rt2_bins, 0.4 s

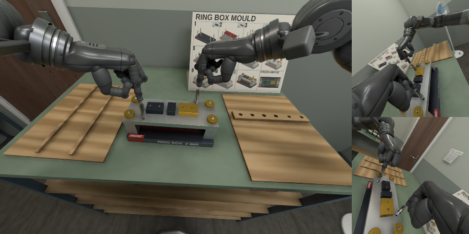R 522 -102 155, 14 31 -94, 60 73 33, 0, tips 21 44 80, 17 48 124, 6 44 74, -10 40 66, -23 39 59. L 469 58 155, 4 -34 -94, -36 87 -33, 0, tips 21 -44 80, 17 -47 124, 6 -43 75, -10 -41 67, -23 -38 60. Base. Head -4 30. Camera 227 -7 337, 69 -7 -73, -8 -100 2

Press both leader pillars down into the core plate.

0 128 129 128 128 128 128 255 128 128 128 128 128 128 128 128 128 128 128 128 128 128 128 128 129 127 128 128 128 255 128 128 128 128 128 128 128 128 128 128 128 128 128 128 128 128 128 128 128 128
